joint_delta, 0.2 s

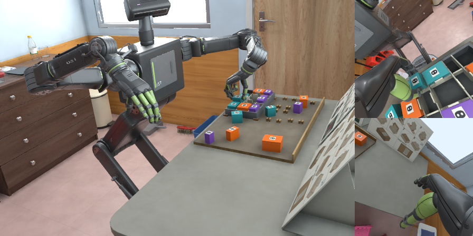R joints 35 106 -8 110 102 -75 18, 377 -442 251, 0 0 -100, 100 0 0, 96, tips 15 -12 123, 21 106 124, 4 106 125, -13 107 122, -28 104 102. L joints 94 43 -92 102 125 -104 -110, 354 184 74, 3 1 -100, 99 11 3, 35, tips 15 -22 124, 24 -72 125, 7 -72 125, -10 -43 56, -22 -42 50. Torso joints 340. Camera 1075 -1122 658, -58 70 -41, 79 60 -10

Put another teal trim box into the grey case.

L485501496501485510494485t501492499i499504500m500503499r500501500l501500500
